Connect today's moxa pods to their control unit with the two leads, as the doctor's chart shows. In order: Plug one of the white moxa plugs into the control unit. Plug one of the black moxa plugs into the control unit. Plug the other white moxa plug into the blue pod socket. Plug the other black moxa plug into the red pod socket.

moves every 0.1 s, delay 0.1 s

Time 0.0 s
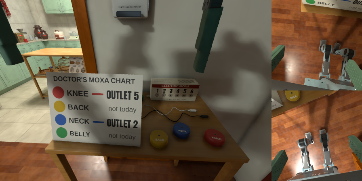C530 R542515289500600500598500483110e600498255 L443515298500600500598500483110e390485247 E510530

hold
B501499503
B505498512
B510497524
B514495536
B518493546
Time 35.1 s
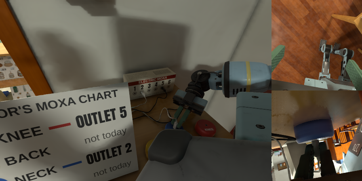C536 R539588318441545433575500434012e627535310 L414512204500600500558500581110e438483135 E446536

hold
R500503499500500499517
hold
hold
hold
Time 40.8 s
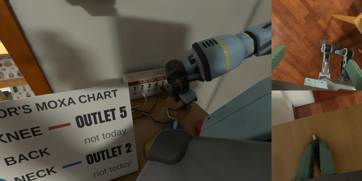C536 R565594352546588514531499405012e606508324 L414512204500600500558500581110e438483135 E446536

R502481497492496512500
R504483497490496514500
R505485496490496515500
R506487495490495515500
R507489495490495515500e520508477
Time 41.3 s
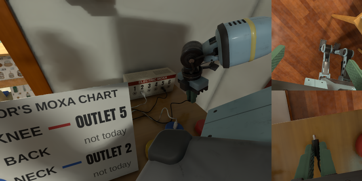C536 R567584350522597502540493408012e616505308 L414512204500600500558500581110e438483135 E446536

R508491495490496515500e519511479
R508492494490496514500e517511481
R509493493491495514500
R510494493491495514500
R510496492490495515500
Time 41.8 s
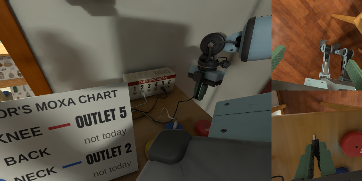C536 R571580347495599485550489414012e625511298 L414512204500600500558500581110e438483135 E446536

R510497492490495515500
R510497492490495514500
R510498492490496514500
R509499492490496514500
R509499491490495514500
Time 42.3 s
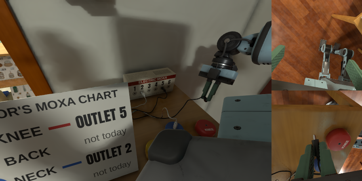C536 R577579342471589466560490421012e629519294 L414512204500600500558500581110e438483135 E446536

R508500491490495514500
R507500491490495514500
R506501491490495515500
R505501492490496515500
R503501492490496514500
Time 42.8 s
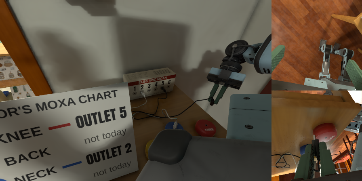C536 R581579337452570447570494429012e631526296 L414512204500600500558500581110e438483135 E446536

R501501491491495513500
R499503491492495512500
R498503492494497509500
R499502495496499505500
hold
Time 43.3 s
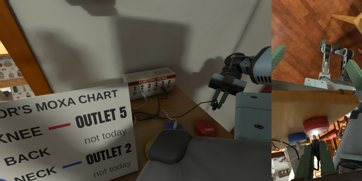C536 R581580333443550435575500434012e631531298 L414512204500600500558500581110e438483135 E446536

hold
hold
R493501493
R487503485e504503490
R484503480e504502488
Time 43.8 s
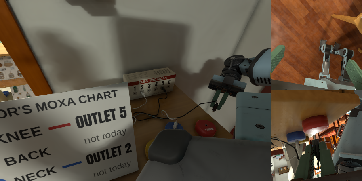C536 R579580331443550434575500434012e632532296 L414512204500600500558500581110e438483135 E446536

R482503479500500501500
R483504480
R486505483
R491506490
R496508496
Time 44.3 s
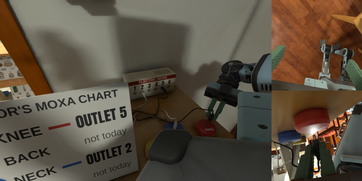C536 R570582321443549434575500434012e633531292 L414512204500600500558500581110e438483135 E446536

R499509499
R500509500
R500510500
R500511499
R500512499
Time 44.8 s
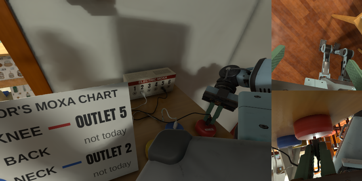C536 R570586321442548434575501434012e633532293 L414512204500600500558500581110e438483135 E446536

R500513499
R500511499
hold
hold
R500507499
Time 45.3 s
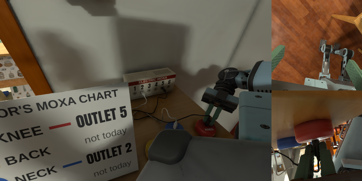C536 R570587321441546434575501434012e633533294 L414512204500600500558500581110e438483135 E446536

R500504499
R500503499
hold
hold
R500503499500500499517
hold
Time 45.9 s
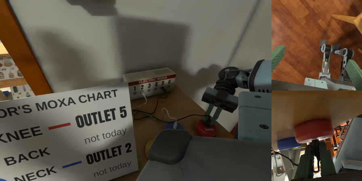C536 R570587320442548434575501434012e633532293 L414512204500600500558500581110e438483135 E446536

hold
hold
R503497503
R507493509
R511488514
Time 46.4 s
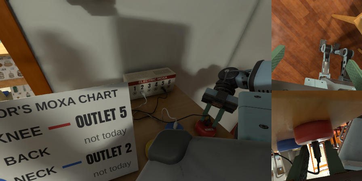C536 R571587321443549434575500434029e633532293 L414512204500600500558500581110e438483135 E446536

R514482517
R514475517
R512470514
R510471511
R507478508
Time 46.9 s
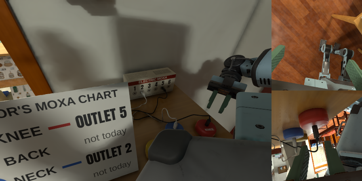C536 R577575329443549434575500434029e632529295 L414512204500600500558500581110e438483135 E446536

R504487505
R501495502
hold
hold
hold
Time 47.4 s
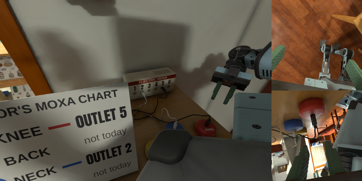C536 R579570331443549434575500434029e632528295 L414512204500600500558500581110e438483135 E446536

hold
hold
hold
hold
hold
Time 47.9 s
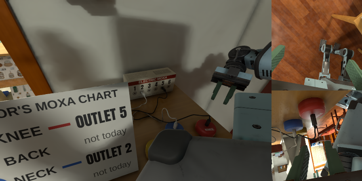C536 R579570331443549434575500434029e632528295 L414512204500600500558500581110e438483135 E446536

hold
hold
hold
hold
hold
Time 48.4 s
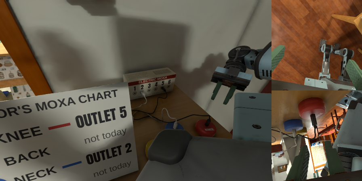C536 R579570331443549434575500434029e632528295 L414512204500600500558500581110e438483135 E446536

done
